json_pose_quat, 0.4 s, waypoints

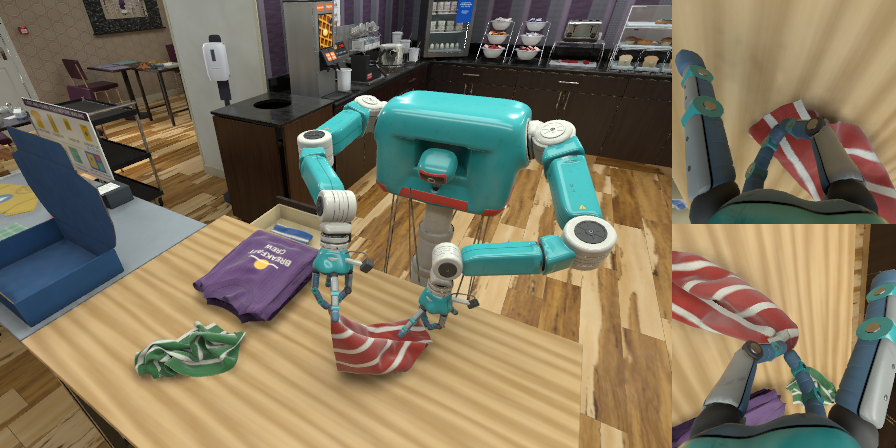R 654 -50 1023, 38 14 -91, 56 -82 11, 1, tips 0 -5 122, 96 0 108, 0 9 122, -96 0 109. L 445 121 840, 8 -5 -100, 51 86 0, 0, tips 0 3 120, 93 0 111, 0 -6 121, -96 0 109. Base. Camera 1112 249 1590, -71 -44 -55, -51 86 -2
{"right": {"position": [0.654, -0.050, 1.023], "rotation": [0.010, -0.931, -0.298, -0.209], "gripper": 0.001, "thumb": [0.000, -0.005, 0.122], "index": [0.096, 0.000, 0.108], "middle": [0.000, 0.009, 0.122], "ring": [-0.096, 0.000, 0.109]}, "left": {"position": [0.445, 0.121, 0.840], "rotation": [0.045, 0.264, 0.963, -0.014], "gripper": 0.000, "thumb": [0.000, 0.003, 0.120], "index": [0.093, 0.000, 0.111], "middle": [0.000, -0.006, 0.121], "ring": [-0.096, 0.000, 0.109]}, "base": [0.000, 0.000, 0.000]}

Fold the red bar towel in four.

{"right": {"position": [0.666, -0.060, 1.000], "gripper": 0.000, "thumb": [0.000, 0.000, 0.119], "index": [0.096, 0.000, 0.109], "middle": [0.000, 0.000, 0.118]}, "left": {"position": [0.450, 0.117, 0.839], "rotation": [0.024, 0.208, 0.978, -0.009], "gripper": 0.026, "thumb": [0.000, 0.019, 0.123], "index": [0.097, 0.000, 0.108], "middle": [0.000, -0.019, 0.123], "ring": [-0.096, 0.000, 0.108]}, "base": [0.000, 0.000, -0.001]}
